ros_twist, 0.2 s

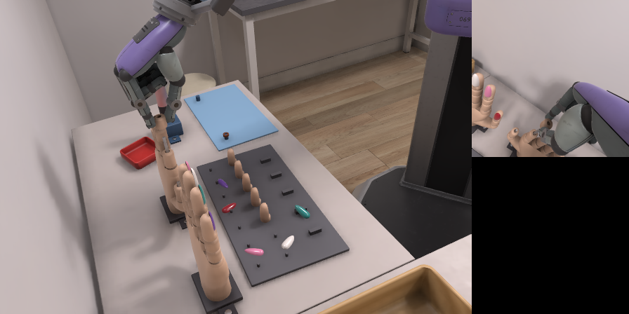R 780 -345 1013, 5 7 -100, 81 -58 0, 0, tips 15 34 122, 16 61 122, 7 32 71, -8 28 65, -16 31 57. Base. Camera 1126 35 1312, -64 -47 -61, -52 85 -11

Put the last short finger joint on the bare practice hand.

twist: {linear: {x: 0.000, y: 0.000, z: 0.000}, angular: {x: 0.00, y: 0.00, z: 0.00}}
gripper: {position: 0.000}
thumb: {thumb_x: 0.000, thumb_y: 0.000, thumb_z: 0.000}
index: {index_x: 0.000, index_y: 0.000, index_z: 0.000}
middle: {middle_x: 0.000, middle_y: 0.000, middle_z: 0.000}
ring: {ring_x: 0.000, ring_y: 0.000, ring_z: 0.000}
little: {little_x: 0.000, little_y: 0.000, little_z: 0.000}
cmd_vel: {linear: {x: 0.000, y: 0.000}, angular: {z: 0.00}}
